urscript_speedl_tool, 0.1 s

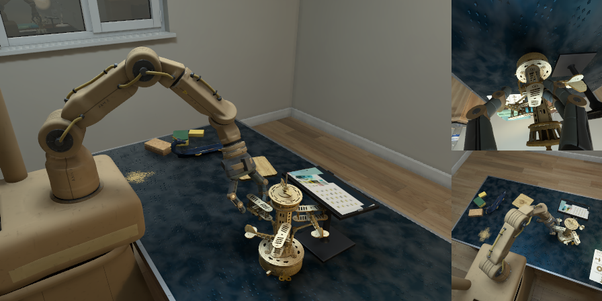R 59 508 705, 31 89 -35, 83 -7 56, 47, tips 0 -31 122, 10 30 123, -10 30 123. Camera 1399, -1 46 89, 100 1 0

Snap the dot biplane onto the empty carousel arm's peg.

speedl(in_tool([-0.025, 0.007, -0.040, 0.00, 0.00, 0.00]), a=5)
rq_move(144)
set_thumb([0.000, 0.000, 0.000])
set_index([0.000, 0.000, 0.000])
set_middle([0.000, 0.000, 0.000])
